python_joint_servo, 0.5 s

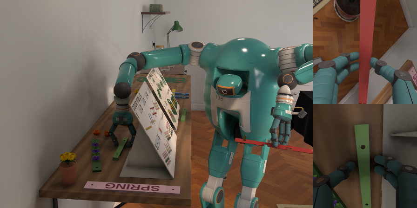R joints 81 58 -77 74 -91 76 95, 558 -295 16, 0 -1 -100, -49 87 -1, 38, tips 0 -28 145, 12 27 146, -12 27 146. L joints 113 93 -115 136 -118 58 64, 416 314 113, 41 6 -91, 89 -21 39, 16, tips 0 17 145, 12 -17 146, -12 -17 146. Torso joints 468. Base. Camera 1622 629 582, -79 -55 -27, -58 82 1
right.servo_j([1.421, 1.012, -1.352, 1.296, -1.582, 1.322, 1.652])
right.gripper.move(0.038)
right.move_thumb(0.000, -0.028, 0.145)
right.move_index(0.012, 0.027, 0.146)
right.move_middle(-0.012, 0.027, 0.146)
left.servo_j([1.969, 1.622, -2.012, 2.380, -2.067, 1.005, 1.119])
left.gripper.move(0.016)
left.move_thumb(0.000, 0.017, 0.145)
left.move_index(0.012, -0.017, 0.146)
left.move_middle(-0.012, -0.017, 0.146)
torso.move(0.468)
base.move(0.000, 0.000, 0.000)

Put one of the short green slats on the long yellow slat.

right.servo_j([1.420, 1.011, -1.352, 1.295, -1.584, 1.319, 1.651])
right.gripper.move(0.015)
right.move_thumb(0.000, -0.017, 0.145)
right.move_index(0.012, 0.014, 0.147)
right.move_middle(-0.012, 0.014, 0.146)
left.servo_j([1.993, 1.601, -1.973, 2.406, -2.018, 1.037, 1.189])
left.gripper.move(0.001)
left.move_thumb(0.000, -0.001, 0.137)
left.move_index(0.012, -0.002, 0.140)
left.move_middle(-0.012, -0.003, 0.141)
